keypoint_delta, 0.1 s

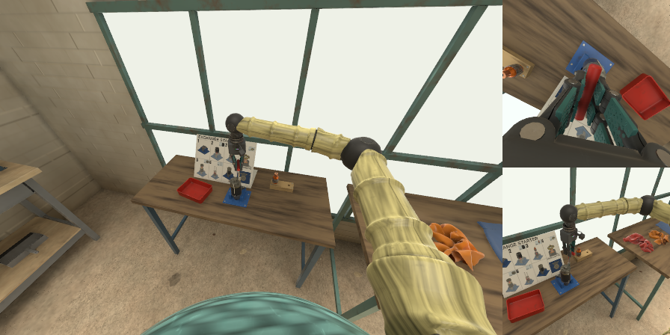R -67 550 671, 0 100 0, -100 0 -7, 14. Camera 824, 0 64 76, 100 0 0

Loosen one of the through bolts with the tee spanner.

R500500501485500490515499510
